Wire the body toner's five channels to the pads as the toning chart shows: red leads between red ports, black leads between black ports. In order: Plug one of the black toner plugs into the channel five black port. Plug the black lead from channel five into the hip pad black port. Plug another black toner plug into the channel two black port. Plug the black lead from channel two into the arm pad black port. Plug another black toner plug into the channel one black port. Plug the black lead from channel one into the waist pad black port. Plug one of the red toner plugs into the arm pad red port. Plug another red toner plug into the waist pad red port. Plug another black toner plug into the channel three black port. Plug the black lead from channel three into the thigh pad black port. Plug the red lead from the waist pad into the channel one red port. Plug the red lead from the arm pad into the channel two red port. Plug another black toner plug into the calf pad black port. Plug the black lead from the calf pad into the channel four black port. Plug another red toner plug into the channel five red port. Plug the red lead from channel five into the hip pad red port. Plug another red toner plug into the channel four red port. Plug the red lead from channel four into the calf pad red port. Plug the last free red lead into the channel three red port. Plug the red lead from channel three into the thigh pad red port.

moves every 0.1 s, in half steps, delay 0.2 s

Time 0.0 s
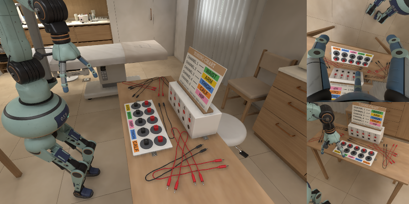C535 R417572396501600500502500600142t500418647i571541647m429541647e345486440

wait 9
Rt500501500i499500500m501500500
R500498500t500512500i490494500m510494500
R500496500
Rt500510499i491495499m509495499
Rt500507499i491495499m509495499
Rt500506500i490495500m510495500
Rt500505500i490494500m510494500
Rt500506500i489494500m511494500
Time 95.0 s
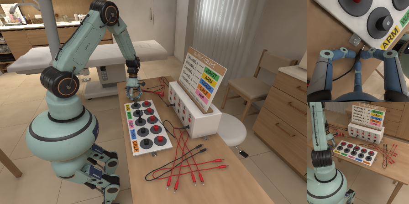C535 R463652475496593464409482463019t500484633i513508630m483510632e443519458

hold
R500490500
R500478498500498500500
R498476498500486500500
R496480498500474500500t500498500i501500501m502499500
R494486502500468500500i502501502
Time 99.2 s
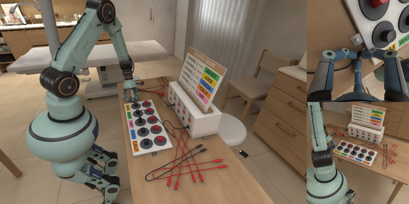C535 R461653472511593465432482429012t500489632i514508629m488508632e439517459

R491470514i499500502m503497498
R489458518i502501502m502497498
R489452520
R491452520m502496498
R493468514i500500501
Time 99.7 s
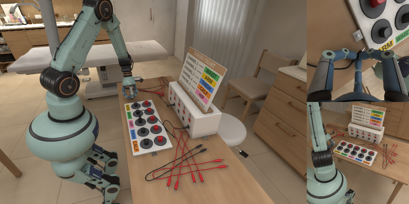C535 R459646475511593466432482429009t500488632i511506630m489508632e435512456

R498490504
hold
hold
hold
hold
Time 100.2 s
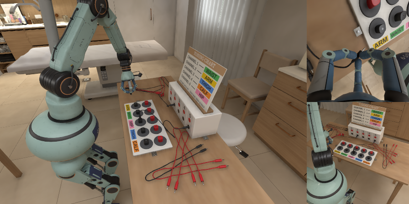C535 R458640478511593466432482429010t500488633i511506631m488508632e433510454

Ri500500499m501496498
hold
R504500498504500498500
R522502491524498491500
R539502483543498484500t500502499i502501502m501498500
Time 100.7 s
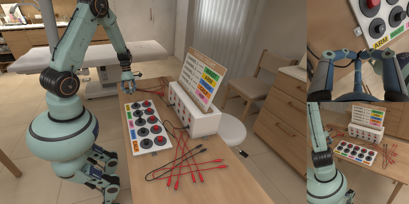C535 R459640478511593466432482429010t500489632i511506630m487507632e433509454

R543496480551498486500i501500501m501498499
R541492479554498490500t500502498i499500500m502497498
R535490477554500498500t500503498i498499499m503497498
R531488477550500506500t500503497
R523490479538500509500t500504497i498499499m504497497
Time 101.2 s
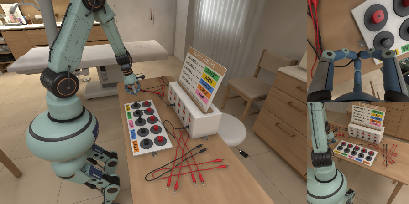C535 R470639473522597511433523430010t500488633i511506631m487507632e434500436

R513492480526500511500t500503498i500499500m503497498
R509492482521498515500i501500500
R509490476523498517500
R507484462527500523500m502497499
R498480448527502531500t500501499i502501501m501498499
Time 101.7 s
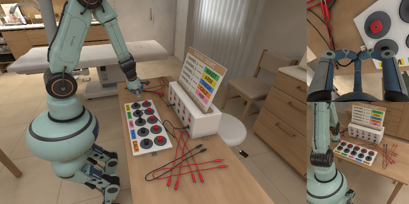C535 R474637468511592538430534437009t500489632i511506630m487507632e439499425

R482490445521500533500t500502499i501500501m502498499
R476500455513498530500t500502498m503498498
R483506475505498520500t500503498i499499500m503497498
R490508490502500510500i498498499m504497498
R496504498500500504500i499499499m503497498
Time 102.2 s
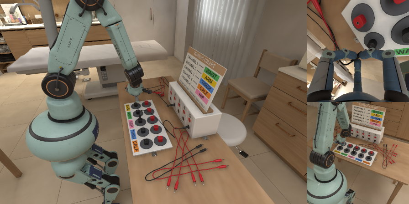C535 R470634456489584553422525443010t500489632i512506631m487507632e445501416

hold
R500500500
Ri501500501
Rt500501499i502501502m501498499
hold
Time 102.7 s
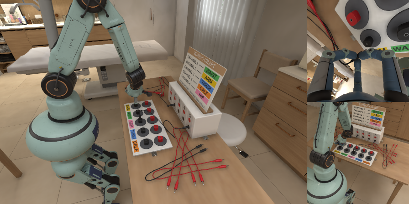C535 R469635456487584553422524443009t500489632i511505630m487507632e446501416

Rt500502499i501501501m502498499
R504502500t500503498i499500499m503498498
R514508497i499499499
R518514497
R506516502i500500501m502498499
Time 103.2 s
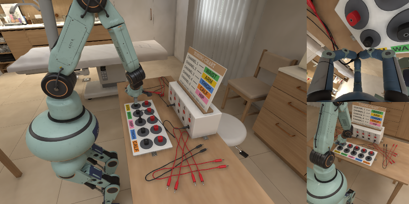C535 R471636456487584553422524443010t500488633i512506630m487507632e447502416

R492516508i500500501
R484518509m503497498
R486516509t500504498i499499499m504497498
R492510506
R498502500m504497497
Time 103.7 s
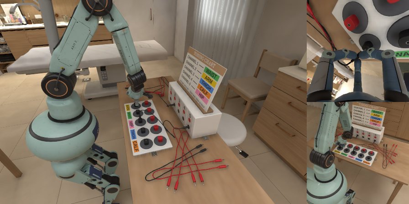C535 R469640457487584553422524443010t500488633i511505630m487507633e451505418

R502498494498498498500i500500501
R504496490498494496500
R505496486498494496500
R505498484498494496500t500502498i500502501m502497498
R505502484498496496500
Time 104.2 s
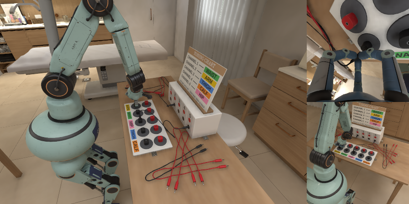C535 R469640456487585551424525440009t500489633i511504630m488507632e450504417

R505504486498496498500
R502504490
R502506496t500504497m503497498
R500504500t500505497i499499500
R500504502i498499499m504496497
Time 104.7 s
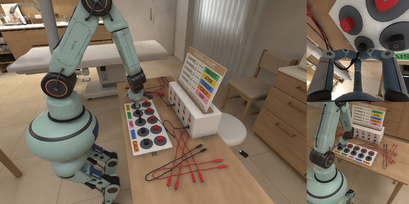C535 R471640452487586550426526438010t500488633i511506631m487507632e451505416

Rt500505497m505496497
R500502502t500506496i498499498m505495496
hold
Rt500505497
Rm505495497
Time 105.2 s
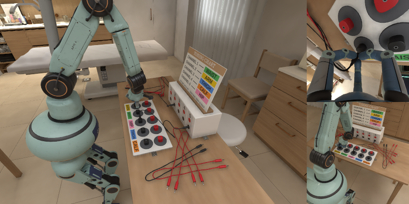C535 R471641453487586550426525437008t500488633i509505629m487507632e451505416

hold
Rt500507495i498499499m507494495
R500510500t500513491i491495493m515490489
R500518500t500514490i489494491m516489487
R500516500t500505497i498499498m506495496
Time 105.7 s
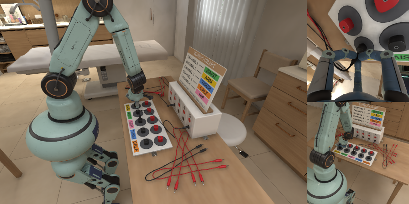C535 R471641453487586550426526437007t500488632i507504628m488507632e451505416

Rt500498500i505502503m499500500
Rt500496500i507504504m497502500
Rt500496500m496502500
hold
R500496502t500497501i503501502m500500501
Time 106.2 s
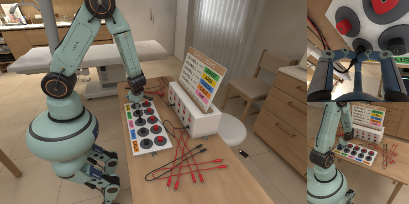C535 R470643452487586550426525437011t500486632i508505628m486508632e453507417

R500480504t500498500i503502503
R498464508t500499500i504502503
R498468506
R500484502
R502494500i501501501
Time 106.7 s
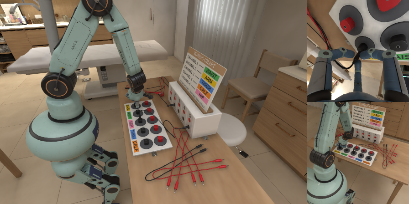C535 R470638454488586550426526437017t500483633i514508631m485509633e448503416

hold
hold
Rt500505500i497498501m504498500
Rm504497500
Rt500505500i496497500m504497500
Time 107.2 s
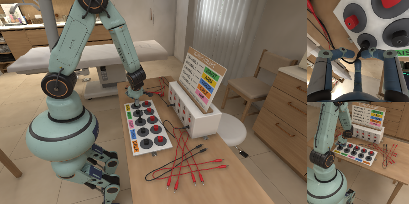C535 R470637454487586550426526437016t500484633i514508633m486508633e447502416

Rt500504500i495497500m505497500
Rt500504500i495497500m505498500
Rt500505500i500500499m500500499
Rt500503498i494497496m506497496
Rt500511492i484491487m516491487
